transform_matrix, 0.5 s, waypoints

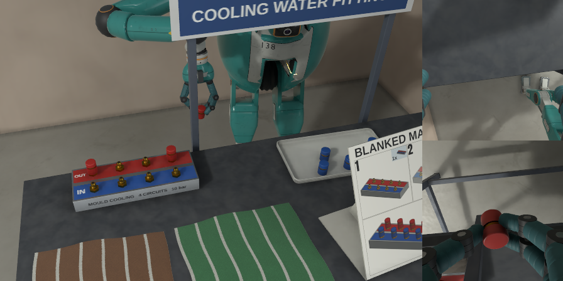R 362 -275 80, 19 3 -98, -14 99 0, 14, tips 0 -16 144, 12 14 146, -12 16 146. L 373 485 266, 13 0 -99, 0 -100 0, 126, tips 0 75 145, 12 -74 147, -12 -74 147. Base. Camera 1458 -307 877, -77 4 -64, 6 100 -1
right matrix: -0.972 -0.138 0.193 0.362 -0.135 0.990 0.025 -0.275 -0.194 -0.001 -0.981 0.080; gripper: 0.014; thumb: 0.000 -0.016 0.144; index: 0.012 0.014 0.146; middle: -0.012 0.016 0.146
left matrix: 0.992 0.005 0.126 0.373 0.005 -1.000 -0.003 0.485 0.126 0.003 -0.992 0.266; gripper: 0.126; thumb: 0.000 0.075 0.145; index: 0.012 -0.074 0.147; middle: -0.012 -0.074 0.147
base: 0.000 0.000 0.000

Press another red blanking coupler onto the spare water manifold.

right matrix: -0.967 -0.147 0.209 0.396 -0.144 0.989 0.028 -0.394 -0.211 -0.003 -0.978 0.094; gripper: 0.000; thumb: 0.000 0.009 0.131; index: 0.012 -0.006 0.137; middle: -0.012 -0.008 0.135
left matrix: 0.992 0.005 0.126 0.373 0.005 -1.000 -0.002 0.485 0.126 0.003 -0.992 0.266
